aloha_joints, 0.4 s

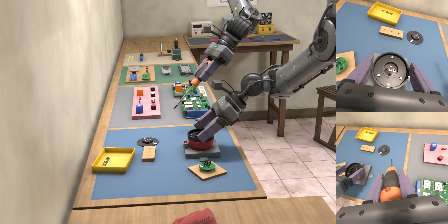R joints 41 54 -126 119 51 -44 -129, 313 -181 187, 67 23 -71, 32 -95 0, 33. L joints 4 12 -82 73 57 -35 -144, 345 23 68, 77 -2 -64, -2 -100 0, 82. Torso joints 669. Base. Camera 506 1176 544, -5 -94 -33, -100 7 -4
[0.068, 0.206, -1.432, 1.279, 1.002, -0.609, -2.519, 0.87, 0.719, 0.937, -2.191, 2.075, 0.897, -0.770, -2.253, 0.35, 0.669, 0.000, 0.000, 0.000]

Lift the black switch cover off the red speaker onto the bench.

[0.068, 0.214, -1.435, 1.306, 1.016, -0.622, -2.538, 0.85, 0.719, 0.937, -2.191, 2.075, 0.899, -0.769, -2.254, 0.21, 0.669, 0.000, 0.000, 0.000]
